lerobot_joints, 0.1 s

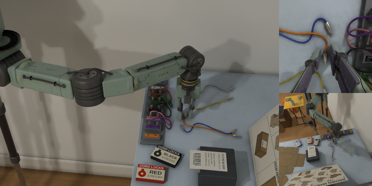R joints 42 99 -96 69 100 -88 -51, 852 -88 26, 0 -1 -100, -97 22 0, 22. Torso joints 604. Base. Camera 573 -1135 1015, 8 76 -64, 100 -10 0
{"j1.pos": 42.1, "j2.pos": 99.3, "j3.pos": -95.8, "j4.pos": 68.7, "j5.pos": 100.5, "j6.pos": -88.2, "j7.pos": -51.1, "grip.pos": 18, "t1.pos": 604.3, "forward.pos": 0.0, "left.pos": 0.0, "turn_left.pos": 0.0}

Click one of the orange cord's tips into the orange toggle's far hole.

{"j1.pos": 42.2, "j2.pos": 98.8, "j3.pos": -96.4, "j4.pos": 68.9, "j5.pos": 100.4, "j6.pos": -87.5, "j7.pos": -51.0, "grip.pos": 18, "t1.pos": 604.6, "forward.pos": 0.0, "left.pos": 0.0, "turn_left.pos": 0.0}
